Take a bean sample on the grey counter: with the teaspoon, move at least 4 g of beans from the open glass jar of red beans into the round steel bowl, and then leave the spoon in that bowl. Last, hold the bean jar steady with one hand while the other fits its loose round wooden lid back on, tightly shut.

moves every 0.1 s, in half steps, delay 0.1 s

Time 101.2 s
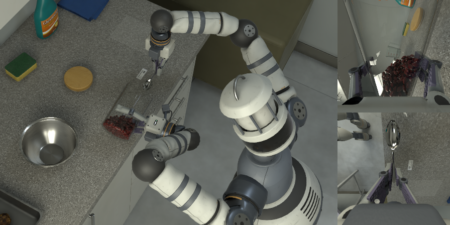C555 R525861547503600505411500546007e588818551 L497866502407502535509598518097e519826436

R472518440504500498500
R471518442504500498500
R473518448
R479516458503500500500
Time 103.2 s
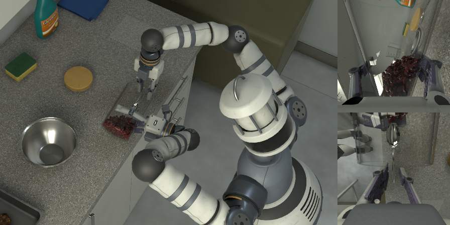C555 R517869531493599488411499546028e586823552 L497866502407502536509598518097e519826436

R506506509460500521500
R506506509460500521500
R504506508459500520500
R504504508459500520500
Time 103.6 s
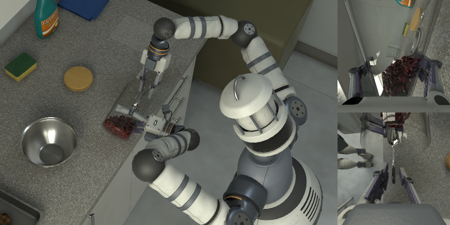C555 R518870533479590461412500547028e595832564 L497866502407502536509598518097e519826436

R504506508462500519500
R504504508464500519500
R504504505472500515500
R503502502480500510472
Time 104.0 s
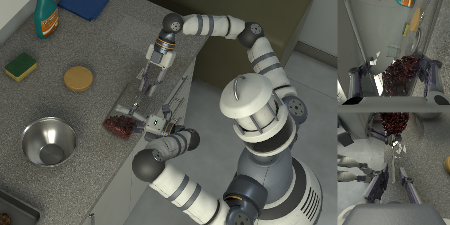C555 R519871534469574441412500547028e603841571 L497866502407502536509598518097e519826436

R502502501489500505500
hold
hold
R500500500500500500500
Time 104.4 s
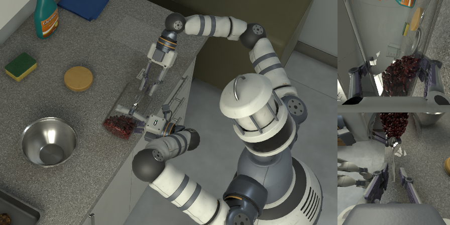C555 R519871534467571438412500547015e604843572 L497866502407502536509598518097e519826436

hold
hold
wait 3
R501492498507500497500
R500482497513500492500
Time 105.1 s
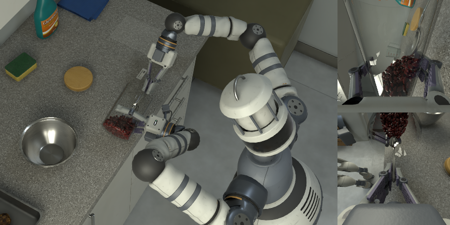C555 R519871534467571438412500547007e604842572 L497866502407502536509598518097e519826436

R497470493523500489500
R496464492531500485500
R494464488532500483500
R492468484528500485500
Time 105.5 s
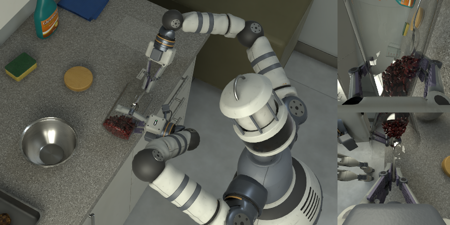C555 R518865533474583451412500547007e597832566 L497866502407502535509598519097e519826436

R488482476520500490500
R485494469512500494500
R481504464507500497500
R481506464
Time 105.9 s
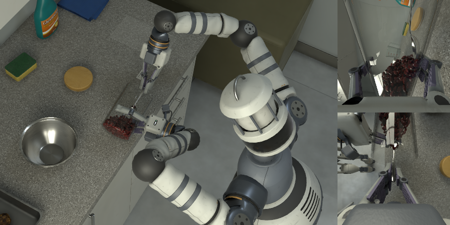C555 R515862528480590462412501547009e591827559 L497866502407502535509598518097e519826436

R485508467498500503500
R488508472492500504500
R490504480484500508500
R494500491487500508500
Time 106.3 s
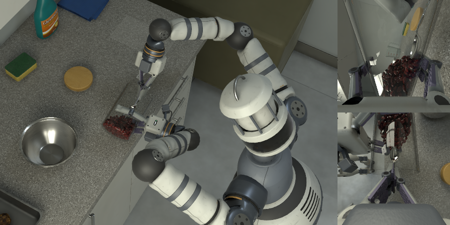C555 R512864522479589460412500547000e589828558 L497866502407502536509598518097e519826436

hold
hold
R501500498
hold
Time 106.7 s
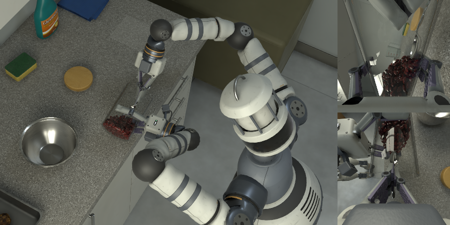C555 R512864521476587456412500547000e590829559 L497866502407502536509598518097e519826436

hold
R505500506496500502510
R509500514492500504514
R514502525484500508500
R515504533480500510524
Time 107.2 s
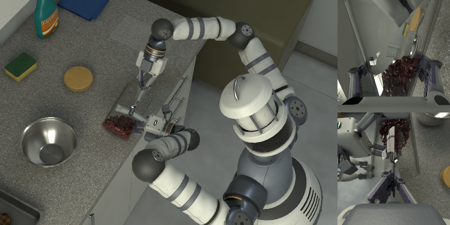C555 R513864523474584453412499547000e593831563 L497866502407502536509598518097e519826436

R519506538477500511500
R520504537477500511506
R518510530480500510500
R512516521485498507500
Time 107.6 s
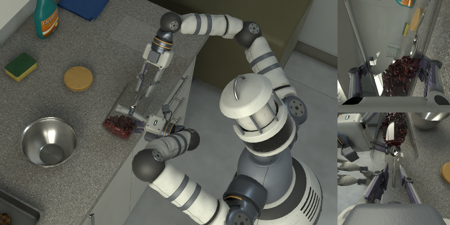C555 R517865530468574440412500547030e602839570 L497866502407502536509598518097e519826436

R505524511490498503500
R500530503
R500528497
R500520497
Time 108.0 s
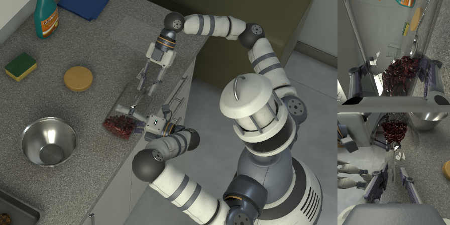C555 R518870532467569436411500546030e603843572 L497866502407502536509598518097e519826436

R501512498
R501504498
hold
R500498500500500500470
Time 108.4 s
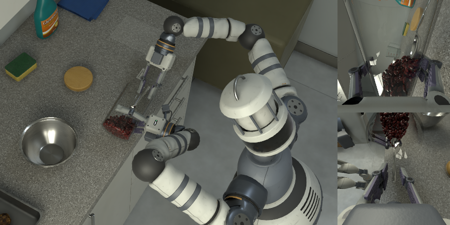C555 R517872532467569436411500546030e603843572 L497866502407502536509598518097e519826436

R500500500
hold
hold
hold
hold
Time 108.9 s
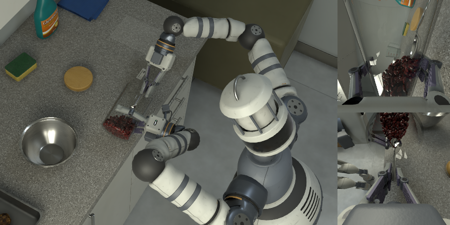C555 R517872532467569436411500546007e603843572 L497866502407502536509598518097e519826436

hold
hold
R502492501507500497500
R502482501515500493500
R502470501524500488500
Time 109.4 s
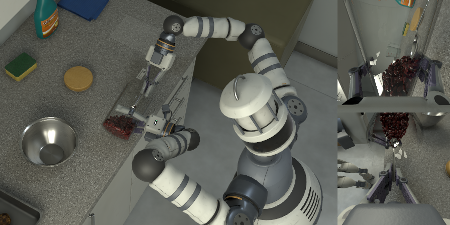C555 R518871532468573439411500546007e602841571 L497866502407502535509598519097e519826436

R502462501531500485500
R498460499533500485500
R497464493531502485500
R491478481521502488500
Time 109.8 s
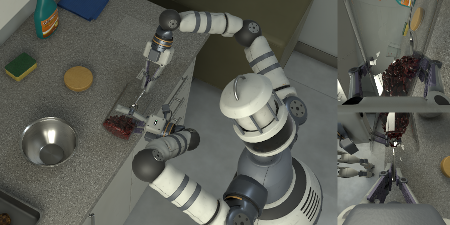C555 R517863532477587457412500547007e596830564 L497866502407502535509598519097e519826436

R487492473513500492500
R482504467508500496500
R481506464
R483506466499500502500
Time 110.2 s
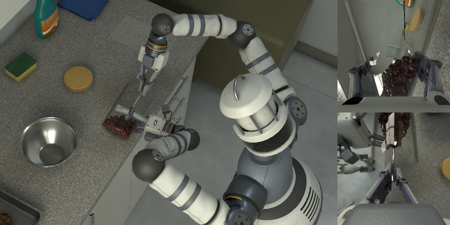C555 R514863526481591463412500547007e590826558 L497866502407502535509598518097e519826436

R487506471492500504500
R489506477484500508500
R493502485478500514500
R497500490474500516500
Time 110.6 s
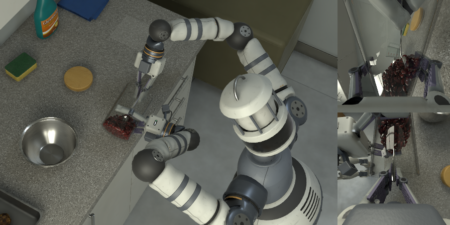C555 R511864521476586455412500547007e590829560 L497866502407502536509598518097e519826436

R498500496472500515500
R500496500475498511500
R504490508477498511500
R510486520484500508500
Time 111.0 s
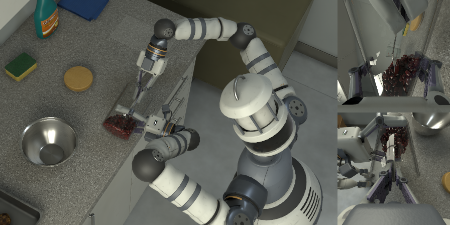C555 R511863521469574441411500546007e594835565 L497866502407502536509598518097e519826436

R516486529489500505500
R520494534492500504500
R519504536489500505500
R517512532484500508500
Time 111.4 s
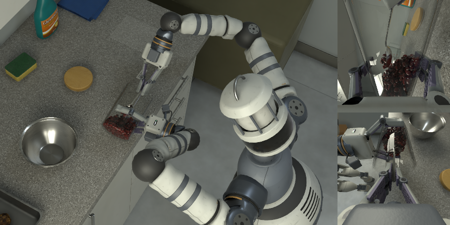C555 R515862527466568435412500547007e600838570 L497866502407502536509598519097e519826436

R515516528480500510500
R512516521480500510500
R508512516485500507500
R503506507492500504500
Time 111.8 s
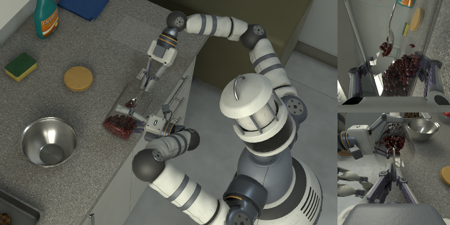C555 R517865532461557427412500547007e606845573 L497866502407502536509598518097e519826436

R502502501
hold
hold
hold
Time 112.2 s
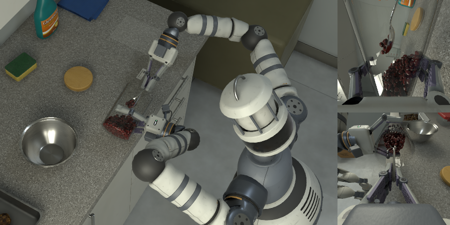C555 R518865532461556427412500547007e606846574 L497866502407502536509598519097e519826436

hold
R503498507
R508498516
R514496525
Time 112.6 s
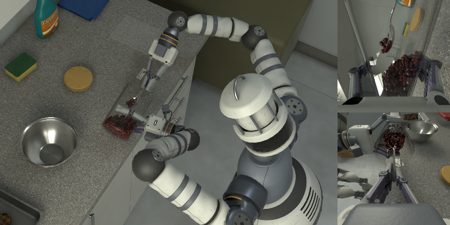C555 R518865534461556427412500547007e607846574 L497866502407502536509598518097e519826436

R518494533
R523490544
R527490552
R523490556 L504498498
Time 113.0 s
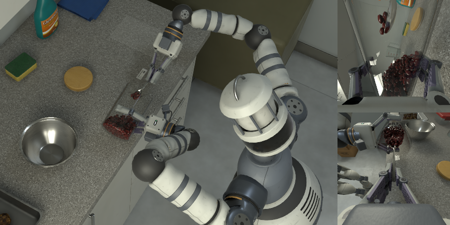C555 R523863542461555427412500547007e611846575 L497866502407502536509598518097e519826436

R515490558500502500500 L508500496
R500492554501506498500 L515500493
R485494548501508498500 L520502490e512490511
R467496533503510500500 L528502485e522480518
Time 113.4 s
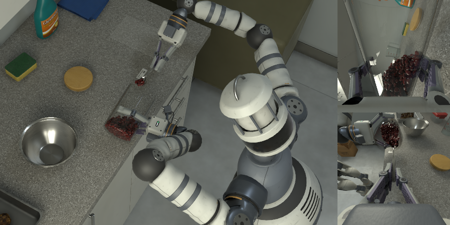C555 R524862554459556428413501550007e609845575 L500866500407502536509598518097e520826437

R455500514503514500500 L533504482e526472519
R447502491503516500500e471500489 L537504480e527474524
R442502471502516501500 L538502481e531476525
R440508450500514500500 L536506481e530480527
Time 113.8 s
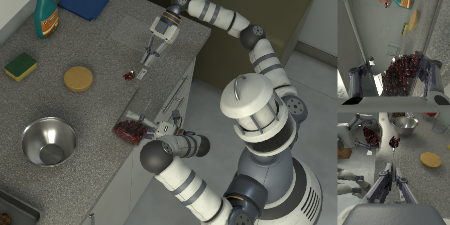C555 R513862553453557433418500557007e603845572 L507868497407502536509598519097e525821441

R441506435500514500500 L529502484e531478522
R443504425500512500500 L521500488e527480517
R444506420500512500500e487494488 L516502492e522486514
R444508420500512500500e469492485 L508502496e515490511
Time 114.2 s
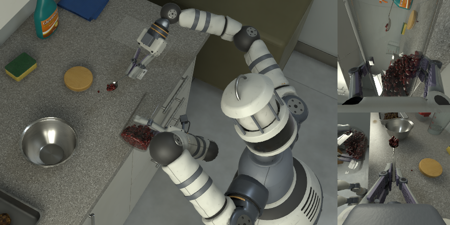C555 R502863539447557437423500564007e598843569 L512868494407502536509598519097e531817445

R445510419500512500500e464492479 L504500498e514492505
R445496419502512501500e464482471 Le512486501
R446506417502512501500
R444510420500512500500
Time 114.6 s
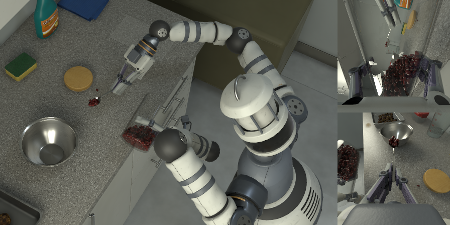C555 R490865523443558442429500570007e589841564 L513869494407502535509598519097e533816446

R444504420502512501500
R447504423504512501500
R451502425506512499500
R455500436510508500500
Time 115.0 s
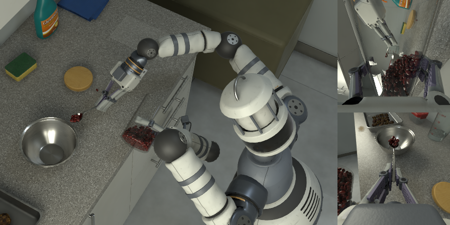C555 R479866508439560448435499576007e579837554 L513868494407502535509598519097e533816446

R458498445518506498500
R461496455524504498500
R464494461530502497500
R469492471536498499500
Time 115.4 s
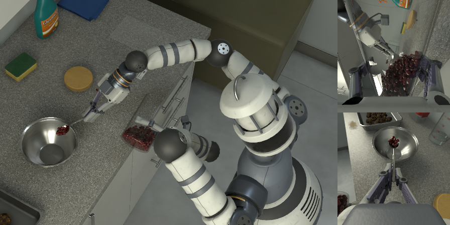C555 R471865499440569460436489576007e571832539 L513868494406502535509598519097e533816446

R475490477540496499500
R480490483544492504500
R482492487546490508500
R487496491547486514500
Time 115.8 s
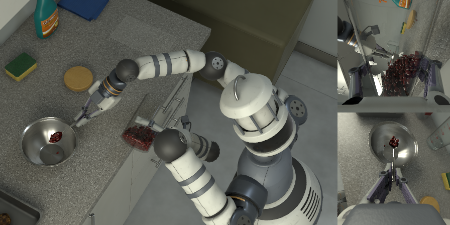C555 R466863495440577479433466566007e566828524 L513868494407502535509598519097e533816446

R490498493547484517500
R494496495548482520500
R495496496548480520500
R498498496543482519500
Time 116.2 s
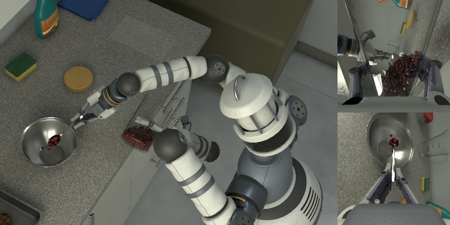C555 R465863494432573497432439541007e567824520 L513868494407502536509598519097e533816446

R498500496538484515500
R498500496531486512500
R500498497525490510500
R501500498515494506500
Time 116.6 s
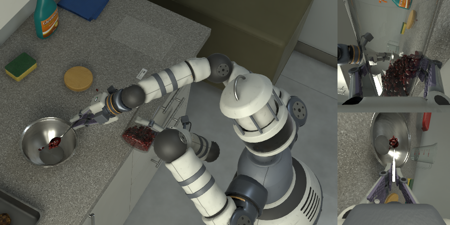C555 R464863493425566506436425518007e569820517 L513868494407502536509598518097e533816446

R501498498508498503500
hold
hold
hold
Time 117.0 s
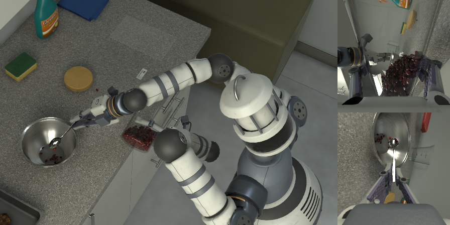C555 R464863493424564508437424514007e569819517 L513868494407502536509598518097e533816446

hold
hold
hold
hold
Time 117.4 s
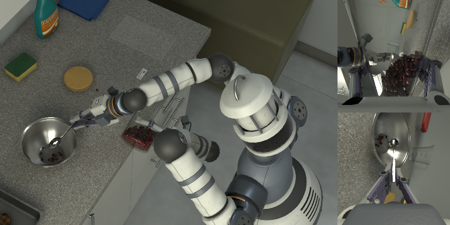C555 R464863493424564508437424514007e569819517 L513868494407502536509598519097e533816446

hold
hold
R502500501488504496500
R502500504473510490500
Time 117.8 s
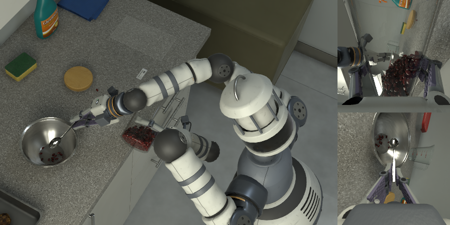C555 R464863493425565507436425517007e569820517 L513868494407502536509598519097e533816446

R504500505454518482500
R504500505442524475500
R505502504434526472500
R509504504432526475500
